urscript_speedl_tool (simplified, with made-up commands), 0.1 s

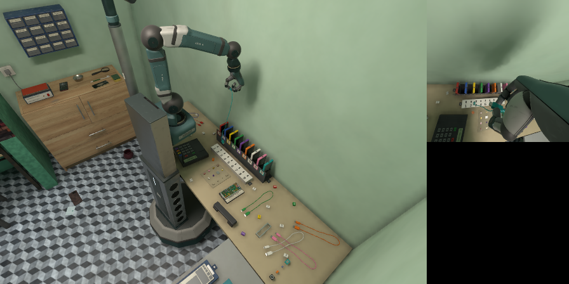R 99 693 1043, -48 88 7, 88 48 -5, 0, tips 17 34 106, 19 54 108, 7 45 63. Base. Camera 1249, 1 73 69, 100 -1 0

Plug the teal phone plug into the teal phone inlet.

speedl(in_tool([0.000, 0.000, 0.000, 0.00, 0.00, 0.00]), a=5)
rq_move(255)
set_thumb([0.000, 0.000, 0.000])
set_index([0.000, 0.000, 0.000])
set_middle([0.000, 0.000, 0.000])
set_base([0.000, 0.000, 0.00])
